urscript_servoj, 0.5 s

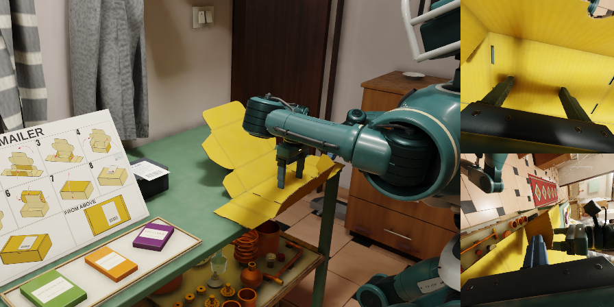R joints 41 63 -55 107 129 -57 13, 394 -138 815, -6 90 -43, -2 43 90, 0. L joints 94 11 -106 88 94 -75 77, 447 -10 775, 1 0 -100, 0 100 0, 88. Torso joints 266. Base. Camera -206 1023 1359, 61 -70 -38, -75 -66 2
servoj([0.7201, 1.0952, -0.9655, 1.8720, 2.2566, -0.9961, 0.2344]) # right
rq_move(255) # right
servoj([1.6455, 0.1866, -1.8510, 1.5411, 1.6430, -1.3049, 1.3375]) # left
rq_move(51) # left
set_torso([0.266])
set_base([0.000, 0.000, 0.0000])

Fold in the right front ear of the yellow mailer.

servoj([0.7889, 0.9510, -1.0644, 1.8693, 2.1304, -0.8917, 0.3564]) # right
servoj([1.6302, 0.1843, -1.8613, 1.5387, 1.6357, -1.2926, 1.3392]) # left
rq_move(50) # left
